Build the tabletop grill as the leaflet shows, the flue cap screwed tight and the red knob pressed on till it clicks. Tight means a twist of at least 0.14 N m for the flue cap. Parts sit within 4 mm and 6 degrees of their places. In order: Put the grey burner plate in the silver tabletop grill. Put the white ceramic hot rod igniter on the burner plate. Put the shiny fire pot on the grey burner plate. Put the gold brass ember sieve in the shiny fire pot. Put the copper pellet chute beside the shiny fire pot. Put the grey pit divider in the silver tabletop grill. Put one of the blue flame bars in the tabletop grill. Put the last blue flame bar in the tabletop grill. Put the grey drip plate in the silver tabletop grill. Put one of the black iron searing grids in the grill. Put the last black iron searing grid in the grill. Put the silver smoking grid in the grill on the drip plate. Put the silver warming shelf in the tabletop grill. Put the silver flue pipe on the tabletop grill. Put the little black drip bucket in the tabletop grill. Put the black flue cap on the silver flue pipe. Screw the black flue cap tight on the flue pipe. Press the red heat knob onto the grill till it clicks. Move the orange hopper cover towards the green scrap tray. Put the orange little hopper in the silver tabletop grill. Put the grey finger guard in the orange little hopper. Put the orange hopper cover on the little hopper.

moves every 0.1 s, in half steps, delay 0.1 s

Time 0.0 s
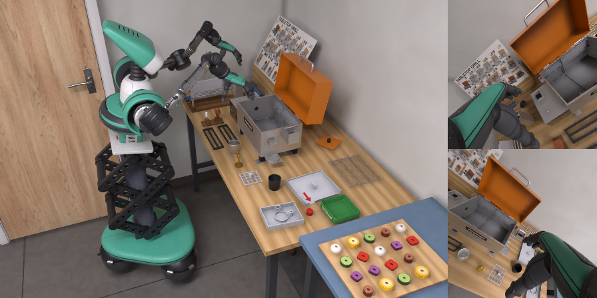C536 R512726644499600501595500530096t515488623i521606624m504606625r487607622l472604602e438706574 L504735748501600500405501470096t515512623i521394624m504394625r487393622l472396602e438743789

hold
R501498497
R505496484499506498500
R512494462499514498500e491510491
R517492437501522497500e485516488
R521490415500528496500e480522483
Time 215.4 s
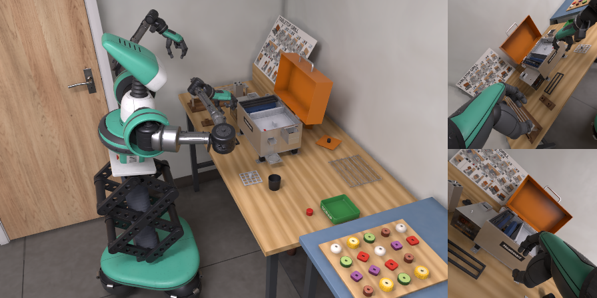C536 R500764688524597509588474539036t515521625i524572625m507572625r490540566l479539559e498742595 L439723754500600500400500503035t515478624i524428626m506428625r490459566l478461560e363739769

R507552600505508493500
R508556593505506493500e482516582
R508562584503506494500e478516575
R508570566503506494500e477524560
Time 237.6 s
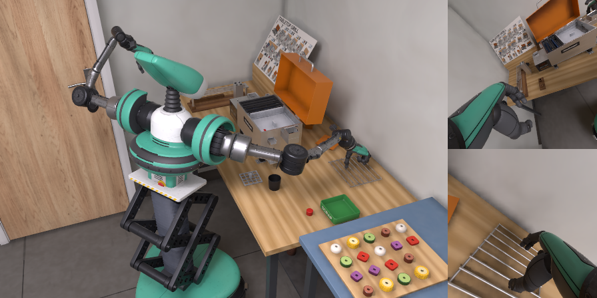C536 R646816640501600500594499533073t515503625i523591626m506591625r490540566l479540559e564754570 L407723717500600500419500441035t515478624i524428626m506428625r490459566l478461560e338739682

R500532500
R500520500
R502508499499500498500
hold
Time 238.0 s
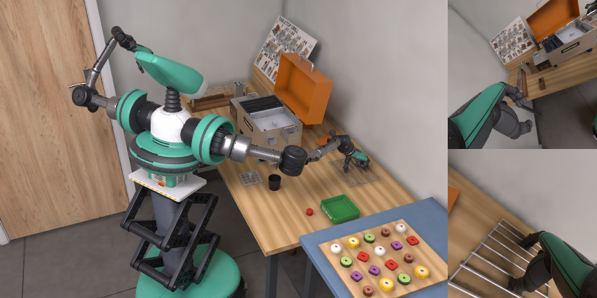C536 R646821640501600501594499533073t515503625i523591626m506591625r490540566l479540559e564755571 L407723717500600500419500441035t515478624i524428626m506428625r490459566l478461560e338739682

hold
Rt500502500i500499500m500497500
R500508500t500505500i500497500m500495500
hold
Ri500497500m501500500
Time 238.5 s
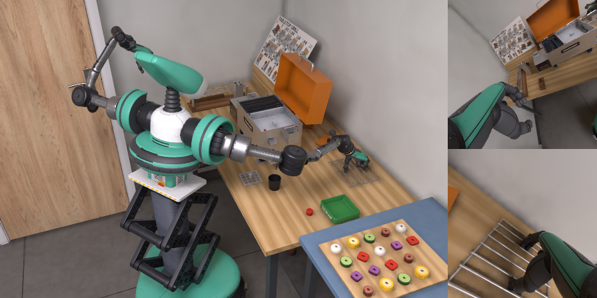C536 R646821640501600500594499533071t515502624i523588626m506588625r490540566l479540559e564755572 L407723717500600500419500441035t515478624i524428626m506428625r490459566l478461560e338739682

Rt500506500i500497500m500501500
hold
Rt500502500i500502500
Rt501515500i500496500m500493499r500500499l500500499
Rt501529498i499488499m500487498r500500497l500500497
Rt502540495i499482499m500482497
Rt502540494r500500497
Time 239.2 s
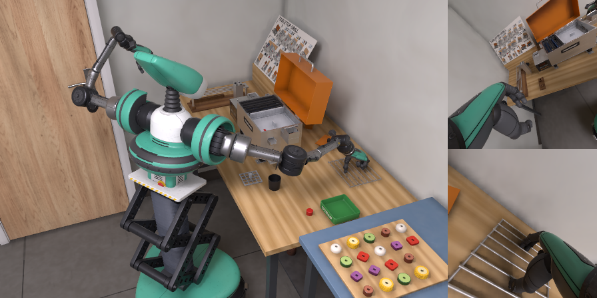C536 R646821640501600500594499533067t515503624i523586626m506586625r490540565l479540558e564755572 L407723717500600500419500441035t515478624i524428626m506428625r490459566l478461560e338739682

Rt503541493i499483499m499482497r500500497l501501498
R502504499i499483498l501501498
R502492499501500497500r500500497l501501498
R502480499r500500497l500500498
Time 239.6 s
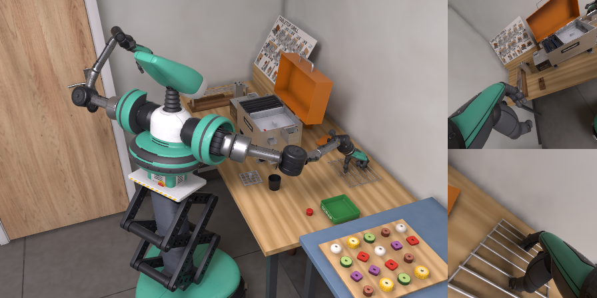C536 R645821640501600500594499533066t515505624i524586626m506586625r490540560l479541555e564755571 L407723717500600500419500441035t515478624i524428626m506428625r490459566l478461560e338739682

R502480499
R500486500t502539493m500481496r500501498l500500498
hold
hold
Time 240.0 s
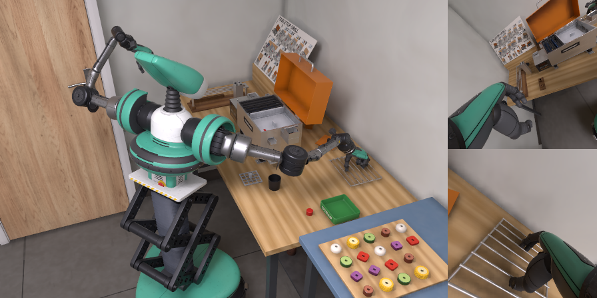C536 R646819640502600500594498533066t515505624i524586626m506586625r490541558l479541552e564754570 L407722717500600500419500441035t515478624i524428626m506428625r490459566l478461560e338739682

R497482499r499501499l500501499
R495464498
R488444495500498500500
R477436492500496500500r500501499
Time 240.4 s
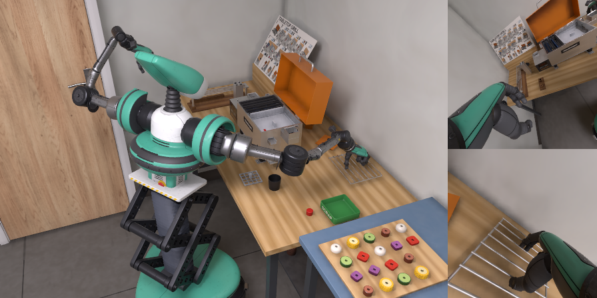C536 R645812640502600500594498533066t515505624i524586626m506586625r490542557l478542552e564752568 L407723717500600500419500441035t515478624i524428626m506428625r490459566l478461560e338739682

R467432488500490500500
R461434486500484500500
R456436485498482501500
R452440482498482501500
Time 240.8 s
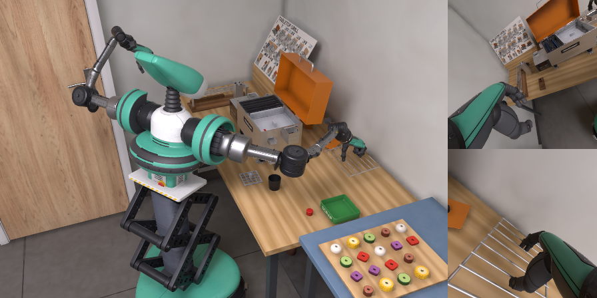C536 R637799637503600500591497542065t515505624i524586626m506586625r490542556l478542551e562746558 L407723717500600500419500441035t515478624i524428626m506428625r490459566l478461560e338739682

R450440481499482503500
R448440482501482502500
R448440482500482500500
R448440482498482501500
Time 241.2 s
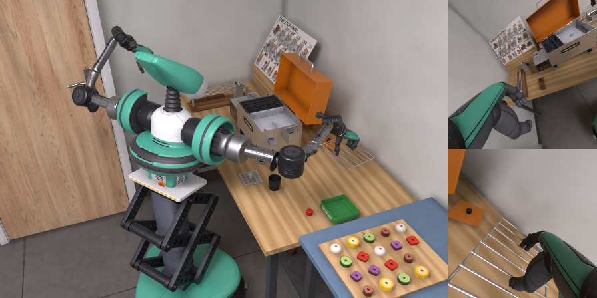C536 R628788633503600501586497552065t515505624i524586626m506586625r490542556l478542551e559740550 L407723717500600500419500441035t515478624i524428626m506428625r490459566l478461560e338739682

R448438482499482503500
R448440482501480502500e476478463
R447440481500480500500
R447440481498482501500
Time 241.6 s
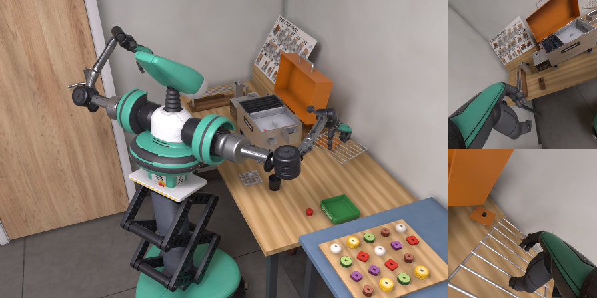C536 R618776630503600500578497563065t515505624i524586626m506586625r490542556l478542551e554734542 L407723717500600500419500441035t515478624i524428626m506428625r490459566l478461560e338739682

R448440482499482503500
R448440482499482503500
R448440482500482500500
R447440481500482500500
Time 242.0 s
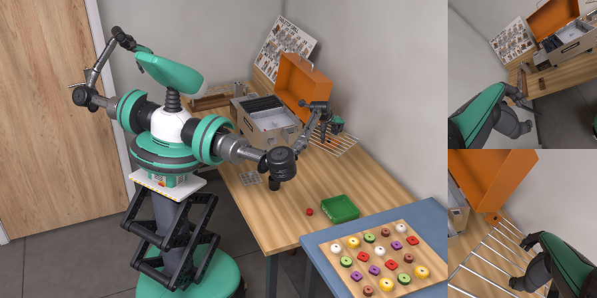C536 R607764626503600500570498572065t515505624i524586626m506586625r490542556l478542551e548730535 L407723717500600500419500441035t515478624i524428626m506428625r490459566l478461560e338739682

R447440481499482503500
R450440481499482503500
R450440481498482501500
R448440482500480500500
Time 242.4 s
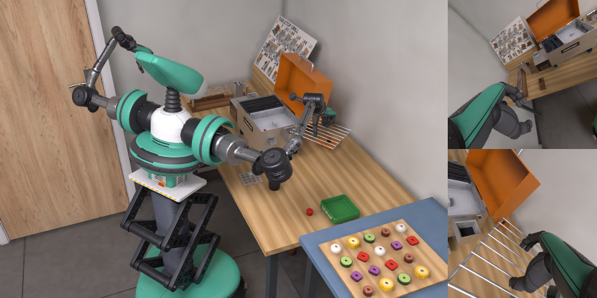C536 R595751621503600500559498581065t515505624i524586626m506586625r490542556l478542551e542728529 L407723717500600500419500441035t515478624i524428626m506428625r490459566l478461560e338739682

R448442487500480500500
R451446492501482502500e503510501
R454452504499482503500e511508508
R457458513498482501500e520508517
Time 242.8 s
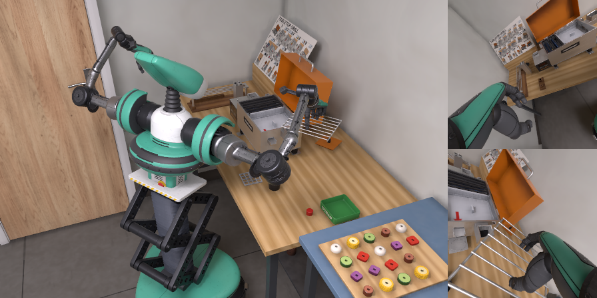C536 R585739619503600500547498588065t515505624i524586626m506586625r490542556l478542551e541729528 L407722717500600500419500441035t515478624i524428626m506428625r490459566l478461560e338739682

R461468525498480501500
R462472536500476500500
R466482547500474500500
R469486557500476500500
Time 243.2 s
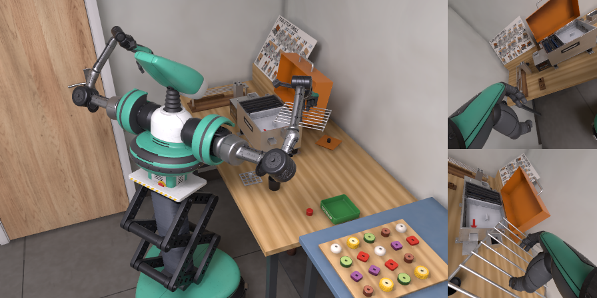C536 R577734626504600500532499595065t515505624i524586626m506586625r490542556l478542551e548731535 L407723717500600500419500441035t515478624i524428626m506428625r490459566l478461560e338739682

R471492565500476500500
R472498571500476500500
R474500575500476500500
R474498575500476500500
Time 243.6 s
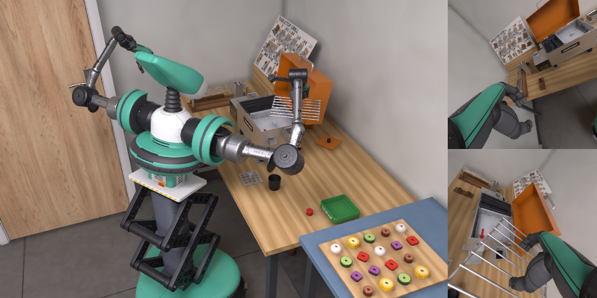C536 R572733639504600500518499598065t515505624i524586626m506586625r490542556l478542551e555733545 L407723717500600500419500441035t515478624i524428626m506428625r490459566l478461560e338739682

R474496575500474500500
R473498573502474499500
R473500573501476497500e523510578
R473498573499476498500e518504577
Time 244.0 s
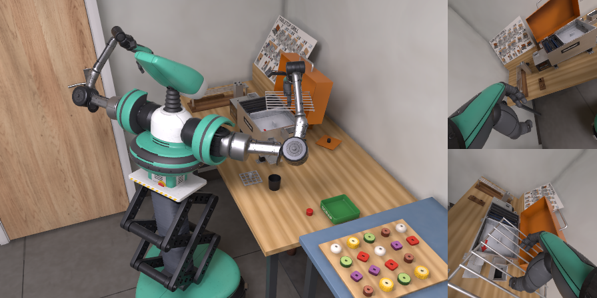C536 R565734656504600501497499600065t515505624i524586626m506586625r490542556l478542551e565738566 L407723717500600500419500441035t515478624i524428626m506428625r490459566l478461560e338739682

R474498575500476500500
R474500575500476500500
R474504570502476499500
R477508564502476499500
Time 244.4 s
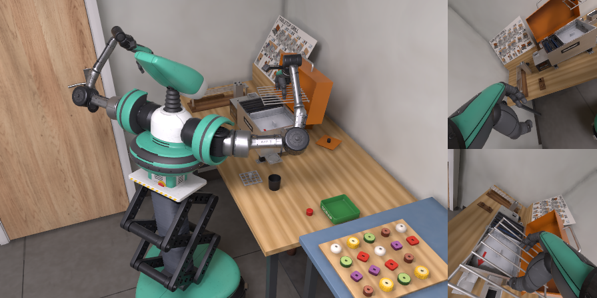C536 R560734670504600501482500598065t515505624i524586626m506586625r490542556l478542551e566738579 L407723717500600500419500441035t515478624i524428626m506428625r490459566l478461560e338739682

R480516556502476499500
R482526548501478497500
R486536537501486497500
R490546528500494500500
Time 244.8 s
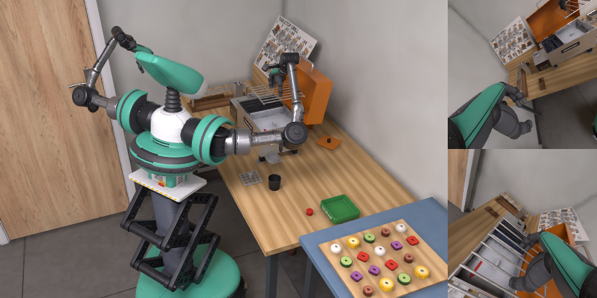C536 R556738681505600502466500594065t515505624i524586625m506586625r490542556l478542551e566740591 L407723717500600500419500441035t515478624i524428626m506428625r490459566l478461560e338739682

R492554520
R496562514
R498570505
R498576501
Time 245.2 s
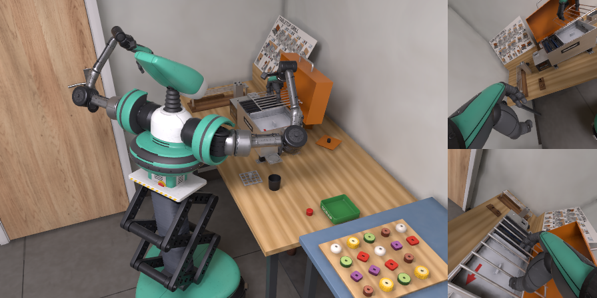C536 R555750685505600502465500594065t515505624i524586625m506586625r490542556l478542551e566745591 L407723717500600500419500441035t515478624i524428626m506428625r490459566l478461560e338739682

R500578500
R502574499e499518471
R499560498
R499542498
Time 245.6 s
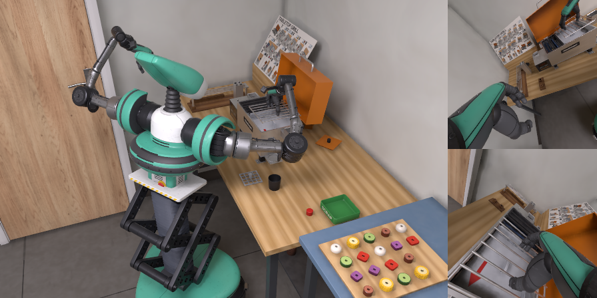C536 R555768685504600502465500594065t515506624i524586625m506585625r490542556l478542551e565751584 L407723717500600500419500441035t515478624i524428626m506428625r490459566l478461560e338739682

R498522501
R500510500t502521492i499483496m500485497r500501499
Rt501513495i499485496m500486497
Rt498485507i501503502m501504504r500498510l501497508
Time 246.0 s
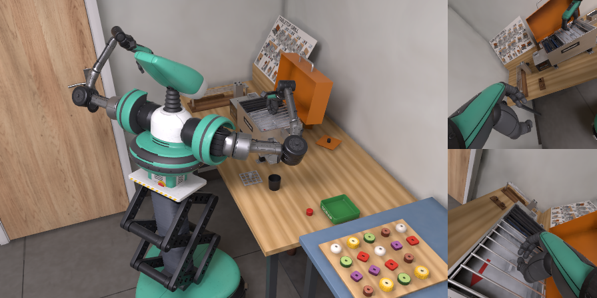C536 R554771685504600502465499594000t518549616i522561622m506561621r490543556l478542551e565752584 L407723717500600500419500441035t515478624i524428626m506428625r490459566l478461560e338739682

Rt497482509i502505503m500505505
Rt498486508i501503503m500503505
Rt499498502m500497501l500500502
Rt500504500i500497500m500495500
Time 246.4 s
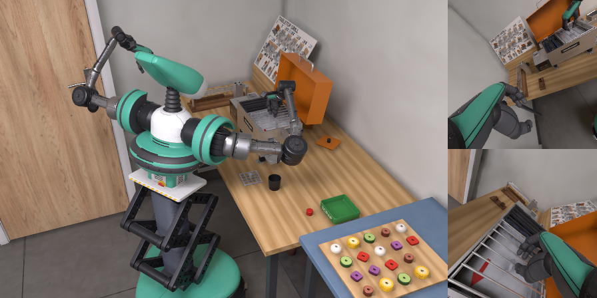C536 R555771685504600502465499594014t515534624i524564625m506563626r490540566l479539559e565752583 L407723717500600500419500441035t515478624i524428626m506428625r490459566l478461560e338739682

Rt500506500i500495500m500495500
Rt500504500m500495500
Rt500503500i500496500m500495500
Rt500504500i500495500m500495500
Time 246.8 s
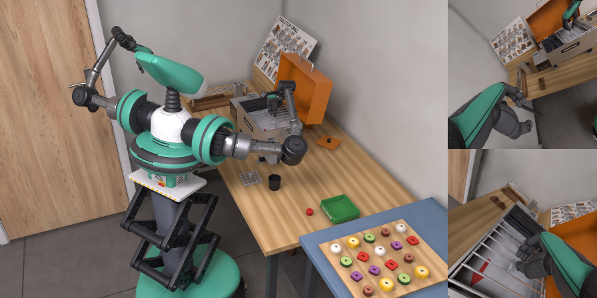C536 R555771685504600502465499594004t515539624i523559625m506557625r490540566l479539559e565752583 L407723717500600500419500441035t515478624i524428626m506428625r490459566l478461560e338739682

Rt500495500i500501500m500503500
R502498504500500504500t500488500i500507500m500511500
R502496508498498510500t500482500i500514500m500516500
Rt500481500i500517500m500518500
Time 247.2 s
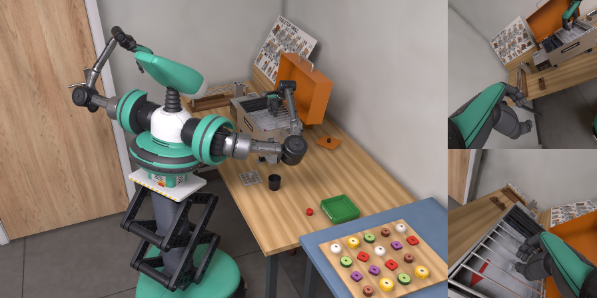C536 R555771686502600502465499594013t515533624i524561625m506561625r490540566l479539559e565752584 L407723717500600500419500441035t515478624i524428626m506428625r490459566l478461560e338739682

Rt500481500i500518500m500518500
R500500500t500482500i500518500m500518500
Rt500484500i500515500m500515500
R500500500501500502500
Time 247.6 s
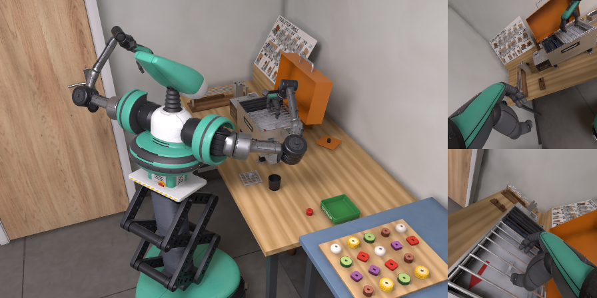C536 R555771686500600502464499593063t515508625i524586626m506586626r490540566l479539559e565752585 L407723717500600500419500441035t515478624i524428626m506428625r490459566l478461560e338739682

hold
R502500499500500500500
hold
R499506498
R500512500
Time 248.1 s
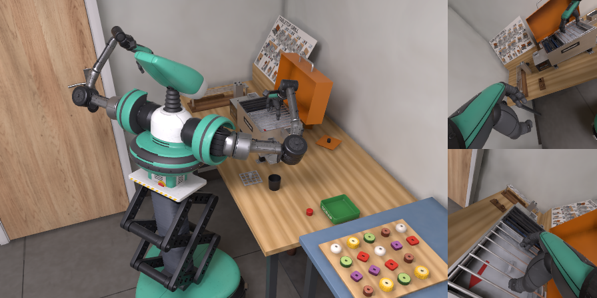C536 R555771686500600502464498593072t515503624i524590625m506590625r490540566l479539559e565753585 L407723717500600500419500441035t515478624i524428626m506428625r490459566l478461560e338739682

R500518500
R500516500
R500510500
hold
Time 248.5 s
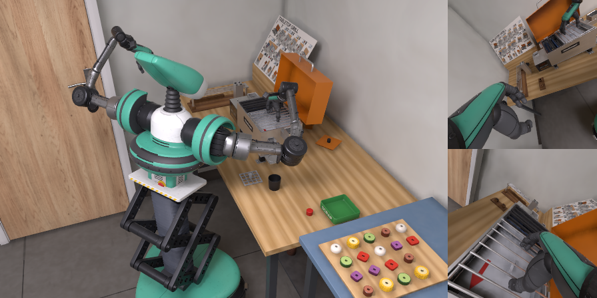C536 R555774686499600502464498593072t515503624i524590625m506590625r490540566l479539559e565753584 L407723717500600500419500441035t515478624i524428626m506428625r490459566l478461560e338739682

hold
hold
R500502500
R500504500
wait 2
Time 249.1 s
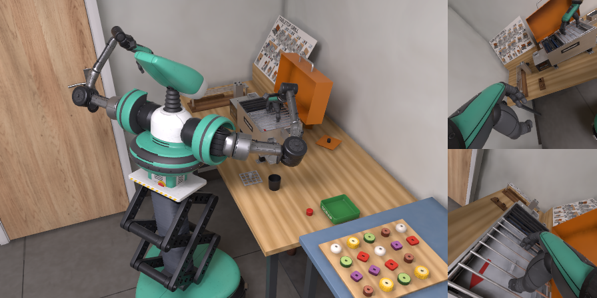C536 R555775686499600502464498593072t515503624i524590625m506590625r490540566l479539559e565754584 L407723717500600500419500441035t515478624i524428626m506428625r490459566l478461560e338739682

hold
Rt500505500i500495500m500495500
hold
Rt500505500m500495500
Rt500506500i500498500m500498499
Rt501518500i499493500m500493499r500500497l500501498
Rt501529497i499487500m500487498l501500497
Rt502531497i499486500m500486498r500500497l501500497
Rt502531496i499484499m500485498r500500497l501501497
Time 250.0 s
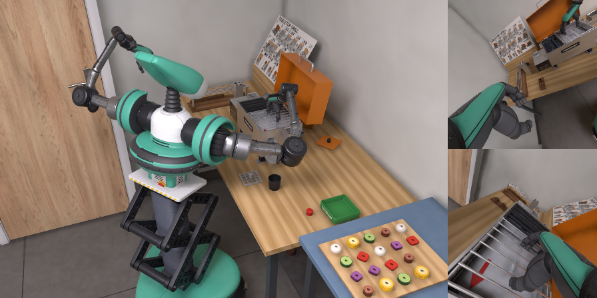C536 R555775686499600502464498593067t515506625i523588625m506588625r490540564l479539558e565754584 L407723717500600500419500441035t515478624i524428626m506428625r490459566l478461560e338739682

Rr500500497l501500497
Rr500500497l500500498
R499496498r500500497l500500498
R499492498
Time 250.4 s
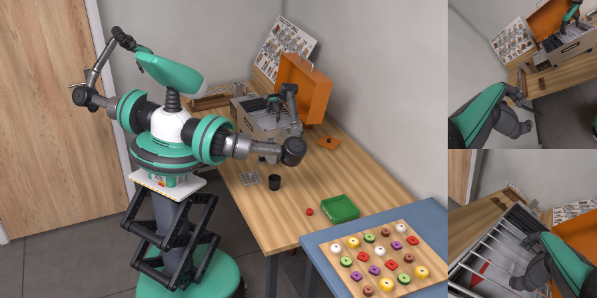C536 R555775686499600502464498593066t515506625i523587625m507587625r490540560l479539554e565754584 L407723717500600500419500441035t515478624i524428626m506428625r490459566l478461560e338739682

R500488496r500501497l500501498
R501488493
R501490493
hold
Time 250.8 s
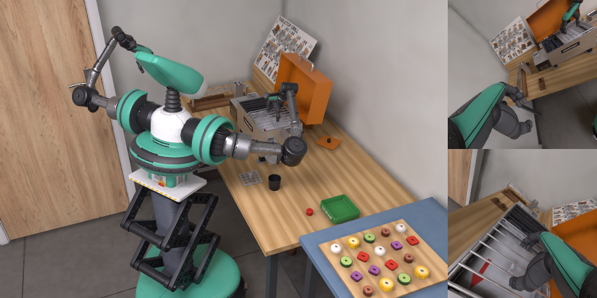C536 R555773685500600502464498593066t515506625i523587625m507587625r490541557l479540552e565753583 L407723717500600500419500441035t515478624i524428626m506428625r490459566l478461560e338739682

R501496497r499501499l500501499
hold
hold
Rr500502499l500501500
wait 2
R501498502503502496500
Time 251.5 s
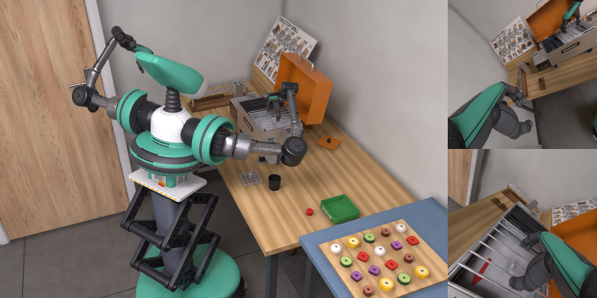C536 R555773685500600502464498593066t515506625i523587625m507587625r490543556l478542551e565753583 L407723717500600500419500441035t515478624i524428626m506428625r490459566l478461560e338739682

R502498504504504495500
R501504502
R498508501
R500508500
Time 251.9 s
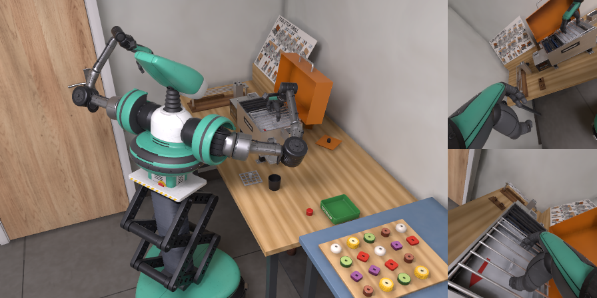C536 R555773685501600504466497594066t515506625i524587625m507587625r490543556l478542551e565753583 L407723717500600500419500441035t515478624i524428626m506428625r490459566l478461560e338739682

hold
R499500498
R498498496
R497498495
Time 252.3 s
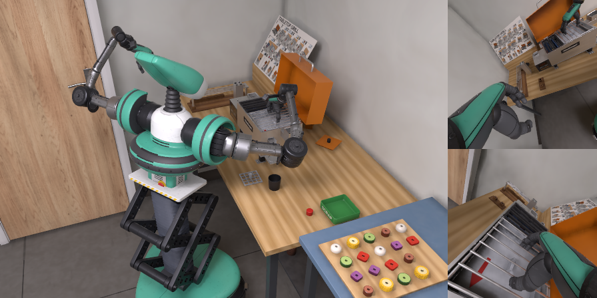C536 R555775685501600504466497594066t515506625i524587625m507587625r490543556l478542551e565754582 L407723717500600500419500441035t515478624i524428626m506428625r490459566l478461560e338739682

R496498493
R497500495498500501500
R499502498496500500500
R499502503496500500500
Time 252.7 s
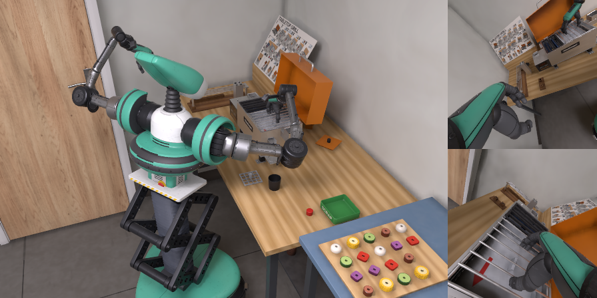C536 R555775684501600503466498594066t515506625i524587625m507587625r490543556l478542551e565753582 L407723717500600500419500441035t515478624i524428626m506428625r490459566l478461560e338739682

R499504503496500502500
R501506502496500502500
R501508502
R501508502
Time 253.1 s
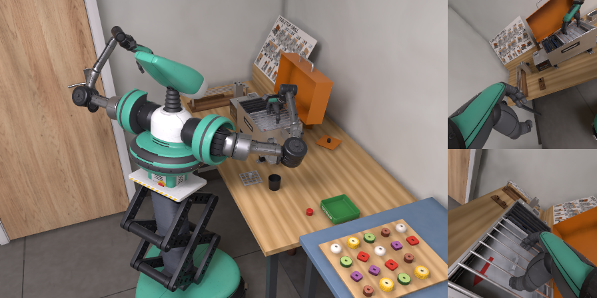C536 R555776685500600500466500594066t515506625i524587625m507587625r490543556l478542551e565754583 L407723717500600500419500441035t515478624i524428626m506428625r490459566l478461560e338739682

R500508500
hold
hold
R500500500
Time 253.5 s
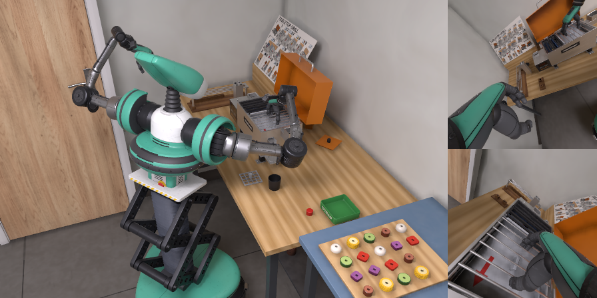C536 R555778685500600500466500594066t515506625i524587625m507587625r490543556l478542551e565754583 L407723717500600500419500441035t515478624i524428626m506428625r490459566l478461560e338739682

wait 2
R500502500t500516499i500492500m499492499
Rt500501500i500500501m500499500
Rt500499500i500501500m500501500
Rt500499500i500502500m500502500
Rt500499500i500502499m500502500
Rt500498500i500502500m500503500
R500494500m500503500
R500484500m500503500
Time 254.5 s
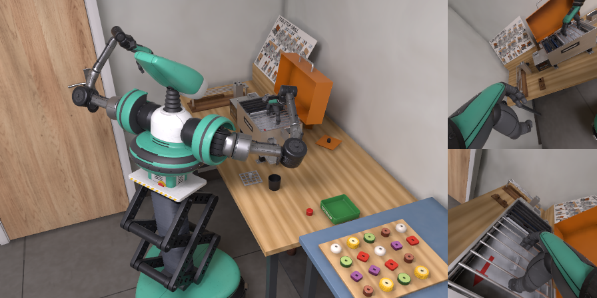C536 R555778685500600500466500594072t515503625i524591625m507589625r490543556l478542551e565754583 L407723717500600500419500441035t515478624i524428626m506428625r490459566l478461560e338739682

R500470500m500502500
R499454498r500498504l501498503
R499454498r500499503l500499503
Rr500498507l500499504
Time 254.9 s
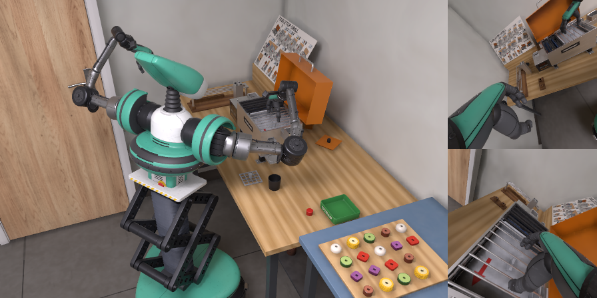C536 R555771685501600500466500594075t515502625i524591626m507592625r490542558l478541552e565753584 L407723717500600500419500441035t515478624i524428626m506428625r490459566l478461560e338739682

R500494500r500499504l500499502
Rm500499500r500500504l501498504
Rr500500502l501499504
Rr500500502
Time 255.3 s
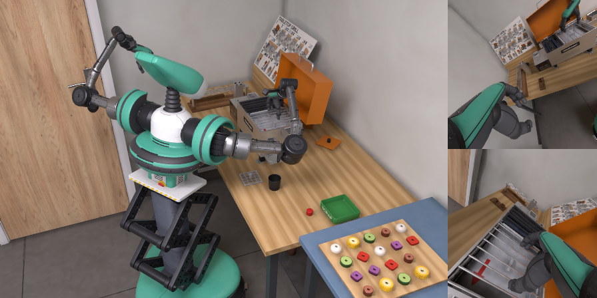C536 R555769685501600500466500594075t515502625i524591626m507591625r490541563l479539558e565752585 L407723717500600500419500441035t515478624i524428626m506428625r490459566l478461560e338739682

Rr500500502
Rr500500502l500500501
Rr500499501
R499492503t500504500i500496500m500495500r500499501
R495478507
R489468522t500504500i500496500
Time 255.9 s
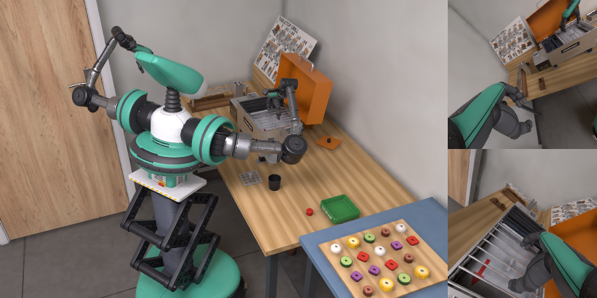C536 R555768685501600500466500594070t515503625i524589626m507589625r490540566l478539559e565752587 L407723717500600500419500441035t515478624i524428626m506428625r490459566l478461560e338739682

R478466541t500503500i500499500
R467474558t500512500i500494500m500494500r500500498l501500498e495486564
R461484572t500502500i500499500m500498500r499500500l501500500
R458492579t500499500m500501500r500500501
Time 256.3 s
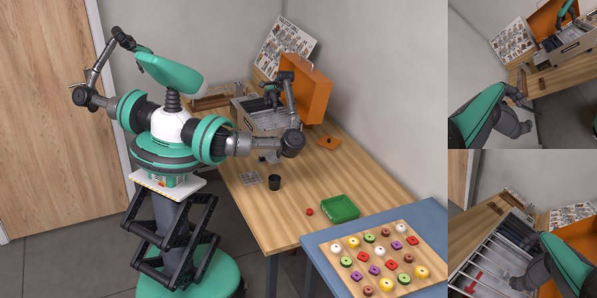C536 R550762694501600499466501594058t515511625i524584626m506584625r490540565l479539559e564749599 L407723717500600500419500441035t515478624i524428626m506428625r490459566l478461560e338739682

R455496582501498502500r500500501l500500501
R459498573
R468500560i500501500
R479500538
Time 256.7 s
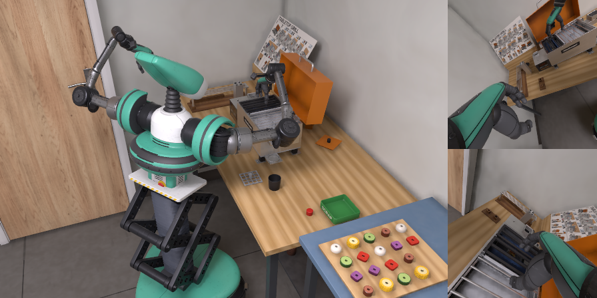C536 R542762709500600499465501594063t515508625i524586626m507586625r490540566l479539559e560748612 L407723717500600500419500441035t515478624i524428626m506428625r490459566l478461560e338739682

hold
hold
hold
R500500500
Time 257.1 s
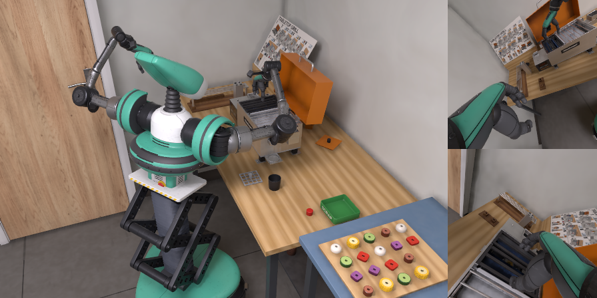C536 R539762714500600500465500594064t515508625i524586626m507586625r490540566l479539559e558748616 L407723717500600500419500442035t515478624i524428626m506428625r490459566l478461560e338739682

hold
B503506500
B507516500
B512527500
